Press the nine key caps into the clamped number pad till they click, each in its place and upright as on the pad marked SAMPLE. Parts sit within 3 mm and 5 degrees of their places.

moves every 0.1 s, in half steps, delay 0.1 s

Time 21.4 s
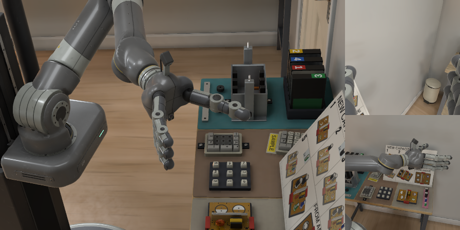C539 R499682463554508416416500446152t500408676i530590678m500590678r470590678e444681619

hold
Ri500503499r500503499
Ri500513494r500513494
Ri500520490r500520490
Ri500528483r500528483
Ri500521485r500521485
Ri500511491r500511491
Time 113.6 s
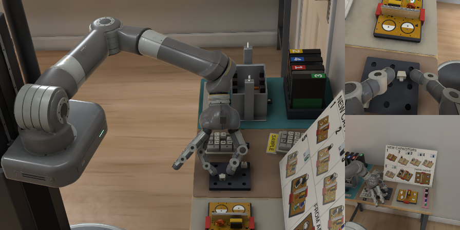C539 R511781539498581441400498501025t500475676i530625657m500523678r470625657e430728638

R502494489566500499500e586404445
R502496489566500499500e589384424
R500500487566500499500
R499502485566502499500
R500504487561502499500
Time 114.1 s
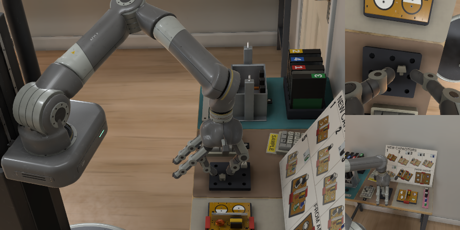C539 R511781537498600499400498500025t500475676i530625657m500523678r470625657e453699620

R500504489557500498500
R500502494547500500500
R500502494534500500500
R499508498519500499500
R499514498508500499500
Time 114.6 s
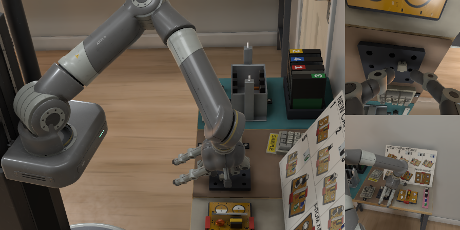C539 R511782536499591541400499500025t500475676i530625657m500523678r470625657e469679589

R500516500
R500512500
R499506498
hold
hold
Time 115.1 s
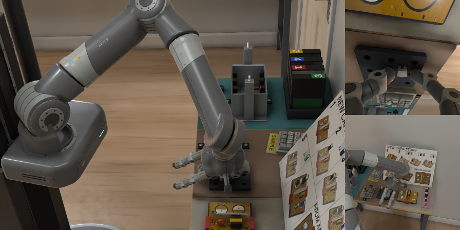C539 R511785536499591543400499500025t500475676i530625657m500523678r470625657e471680586

Rm500499500
Rt500504500m500495500
hold
Rt500504500m500495500
Rt500498500m500495500
Rm500495500
Rt500501500m500498499
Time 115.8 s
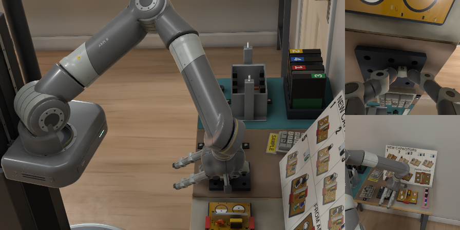C539 R511785536499591542400499500016t500478676i530625657m500518678r470625657e471680586

Rt500504500i500497502m500498499r500496504
Ri500496504r500493506
R500498500i500494505
R500494500t500503499i500493506m500497499
R500490500t500503499i500495504r500496503
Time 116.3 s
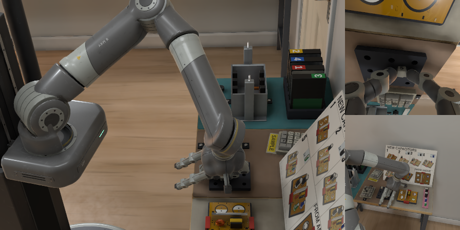C539 R511785536499591542400499500015t500478676i530621660m500517678r470619662e471680586

R500486500i500496503r500496503
R501486502496500501500
R502488506487500500500
R503492509477500500500i500498501r500498501
R504494511465502502500e464540592
